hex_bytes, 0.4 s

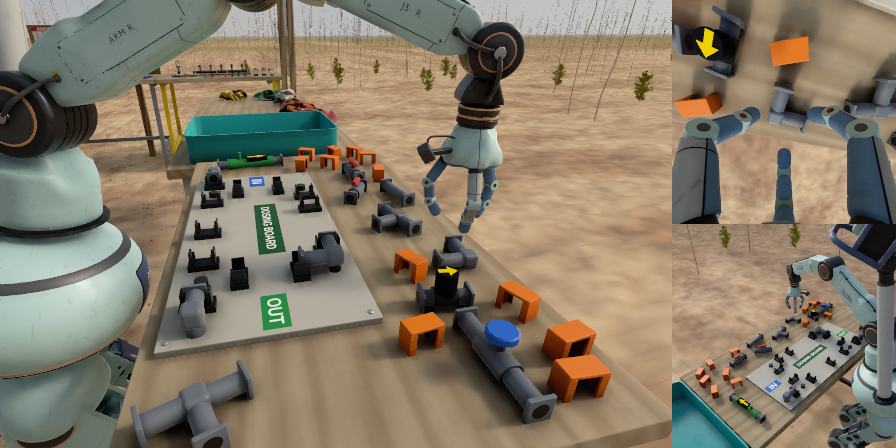R 206 272 604, -3 100 2, 6 -2 100, 62, tips 0 -39 147, 34 19 147, -34 20 146. Base. Camera 1197, 0 43 90, 100 1 0

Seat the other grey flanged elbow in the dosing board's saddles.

71B81A95C7F48108008FB800800800800800800800800800800800800
